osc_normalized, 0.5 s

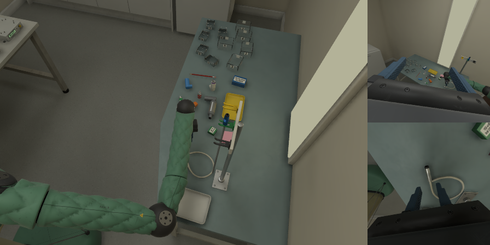R 691 -631 91, -23 -12 -97, 47 -89 0, 37. L 701 -5 814, 57 -81 -16, -82 -56 -10, 110. Camera 88 -864 1279, 49 20 -85, 38 -92 0

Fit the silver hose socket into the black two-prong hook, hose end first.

[0.041, 0.007, -0.109, -0.003, -0.003, -0.026, 0.44, 0.000, -0.001, 0.000, 0.000, 0.000, 0.000, -1.00]
